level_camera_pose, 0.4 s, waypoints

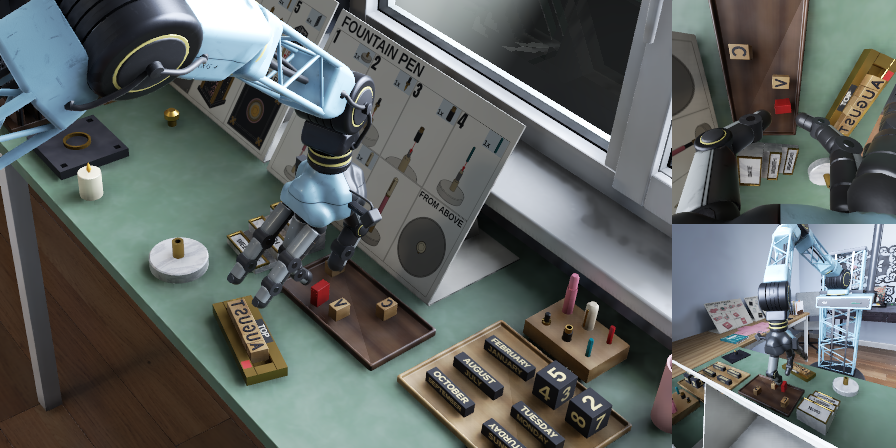R 22 1039 1234, -3 100 -3, -79 -4 -61, 32, tips 0 -29 176, 30 125 156, 0 26 178, -30 125 156. Camera 1113, 3 62 79, 100 -4 0
R505760558497600497421496439032t500500500i500500500m500500500r500500500

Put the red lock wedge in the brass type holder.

R506767558497600497422496438032t500499499
